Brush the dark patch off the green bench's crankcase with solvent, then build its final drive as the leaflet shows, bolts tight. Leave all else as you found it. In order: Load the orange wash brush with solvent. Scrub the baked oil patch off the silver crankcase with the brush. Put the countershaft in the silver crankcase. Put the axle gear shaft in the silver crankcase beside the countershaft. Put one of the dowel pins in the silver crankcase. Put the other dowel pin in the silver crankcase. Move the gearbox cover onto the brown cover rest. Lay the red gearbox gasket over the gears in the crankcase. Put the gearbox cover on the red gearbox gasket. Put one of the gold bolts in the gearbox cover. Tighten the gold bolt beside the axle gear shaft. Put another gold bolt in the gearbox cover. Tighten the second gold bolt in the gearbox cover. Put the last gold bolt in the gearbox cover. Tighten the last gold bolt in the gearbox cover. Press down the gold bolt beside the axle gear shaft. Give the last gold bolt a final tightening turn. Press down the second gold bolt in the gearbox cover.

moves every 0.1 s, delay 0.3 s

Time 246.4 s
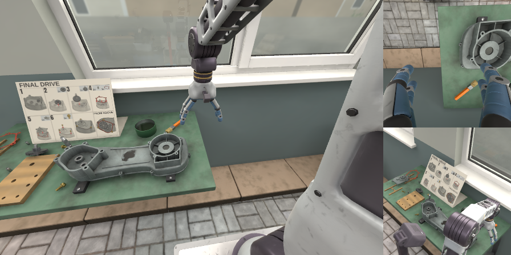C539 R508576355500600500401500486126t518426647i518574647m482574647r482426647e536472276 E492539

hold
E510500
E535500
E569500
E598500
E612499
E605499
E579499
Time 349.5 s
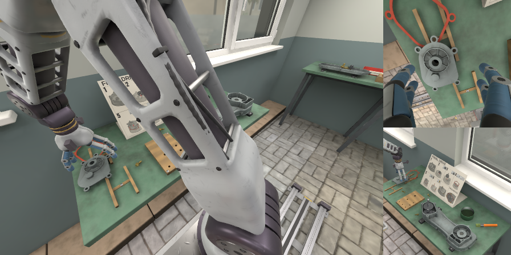C540 R406603325503600504592496539126t519429647i518571647m482571647r482429647e475484293 E461540

R500506500
R500503500
hold
hold
hold
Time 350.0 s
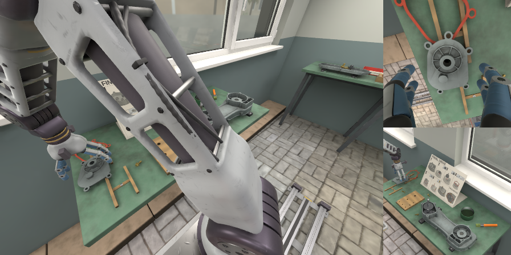C540 R402608322503600505589495546126t519429647i518571647m482571647r482429647e469487293 E461540

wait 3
R501506502t500504500i500496500m500496500r500503500
R501511503r500504500
R500514504t500502501i500497501m500497501r500502501
R499513503t500506501i500491502m500491502r500509502
R500513502t500501500i500499500m500499500r500501500
R500511500t500503501i500493501m500493501r500507501
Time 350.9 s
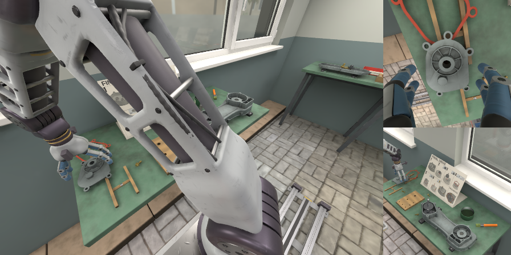C540 R402611323503600505589495546119t519433647i518567647m482567647r482432647e467489294 E461540

R500509500t500497499i500504499m500504499r500496498
R500506500m500503499r500497499
hold
R500501500i500502499
Rt500503500i500500499m500500499r500500499
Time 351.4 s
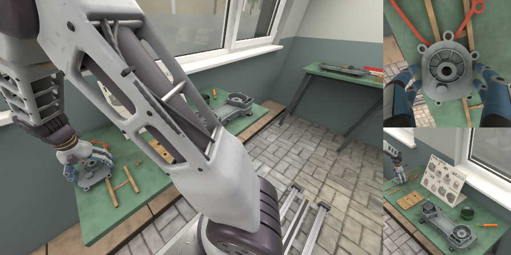C540 R402617323503600505589495546113t519434647i518563648m482564648r482436648e464491295 E461540

Rt500507500i500496500m500496500r500504500
Rt500506500i500495500m500495500
Ri500495500m500495500r500505500
Ri500495500m500495500r500504500
Rt500501500i500495500m500500499r500504500
Rt500501500i500495500m500501500r500499500
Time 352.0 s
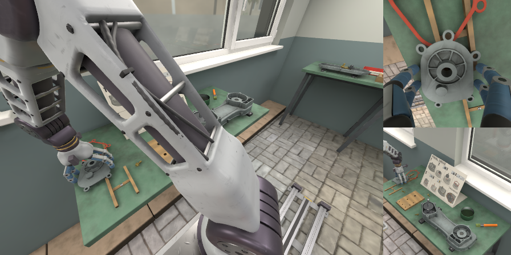C540 R402617324503600505589495545109t519439647i518563647m482563647r482436647e464491295 E461540

Rt500503500i500495500
Rt500503500i500495500m500500501
Rt500503500i500499500
Rt500502500
Rt500500501i500496501m500496501r500504501
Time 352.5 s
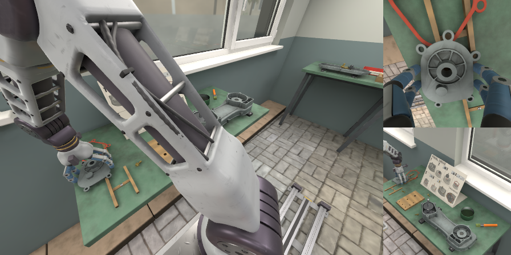C540 R402617324503600505589495545099t519442647i518557646m482563646r482437647e464491295 E461540

Rt500505501i500486501m500487502r500513502
Rt500512501i500477500m500479502r500521502
Rt500514501i500475500m500477502r500524502
Ri500477500m500478501
R500499500t500513500
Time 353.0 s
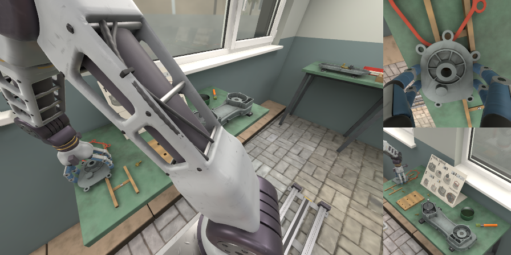C540 R402617324503600505589495545096t519443647i518555647m482560647r482439647e464491295 E461540

R500495500
R500490500
R500485500
R500482500
R500485500
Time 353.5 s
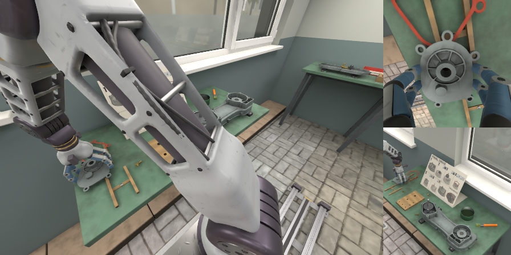C540 R402616323503600505589495546094t519444647i518554647m482559647r482439647e465491295 E461540

R500491500
R500496500
hold
hold
hold
